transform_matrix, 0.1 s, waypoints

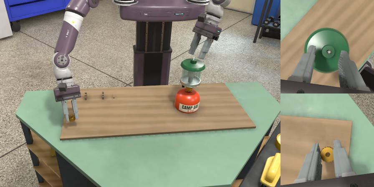R 573 -441 62, 41 11 -90, 26 -97 0, 24. L 478 66 275, 20 -34 -92, -85 -52 0, 42. Base. Camera 1385 -281 711, -82 11 -56, 12 99 3
right matrix: 0.873 0.261 0.412 0.573 0.238 -0.965 0.108 -0.441 0.426 0.004 -0.905 0.062; gripper: 0.024
left matrix: 0.480 -0.853 0.205 0.478 -0.781 -0.522 -0.343 0.066 0.399 0.005 -0.917 0.275; gripper: 0.042
base: 0.000 0.000 0.000

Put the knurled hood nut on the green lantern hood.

right matrix: 0.852 0.343 0.396 0.558 0.309 -0.939 0.148 -0.379 0.423 -0.003 -0.906 0.108; gripper: 0.000
left matrix: 0.593 -0.768 0.242 0.477 -0.707 -0.641 -0.299 0.123 0.385 0.006 -0.923 0.285
base: 0.001 -0.001 -0.001
